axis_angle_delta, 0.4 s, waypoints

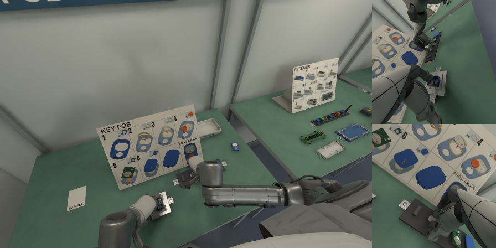R 441 -183 819, 0 0 -100, 100 1 0, 3, tips 17 37 122, 19 64 124, 7 47 75, -11 44 66. L 338 45 833, 7 14 -99, -64 76 6, 104, tips 9 10 133, 26 -114 134, 8 -114 136, -10 -43 72. Base. Camera 127 -28 1522, 65 -25 -72, -36 -93 0

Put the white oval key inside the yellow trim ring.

right position: -0.1 1.2 1.7; rotation: 0.16 -0.99 0.00 5.7; gripper: 0.0; thumb: 0.1 0.5 -0.1; index: 0.0 -0.3 -0.1; middle: 0.0 0.0 0.1; ring: 0.0 0.0 0.1
left position: 0.0 0.0 1.1; rotation: 0.96 -0.27 -0.02 4.5; thumb: 0.0 0.0 0.0; index: 0.0 0.9 0.2; middle: 0.0 -0.8 -0.1; ring: 0.0 0.0 0.0
base: 0.0 0.0 0.0
